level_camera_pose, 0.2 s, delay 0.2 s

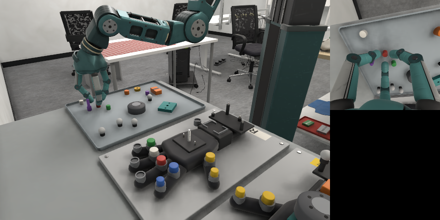R -226 296 646, 0 100 0, 100 0 -5, 24, tips 0 -20 153, 17 10 152, -18 10 152. Base. Camera 332, -1 47 88, 100 3 0
R443574412500600500600500495024t500500500i500500500m500500500 B500500500

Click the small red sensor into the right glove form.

R443577411500600500600500495024i499500500
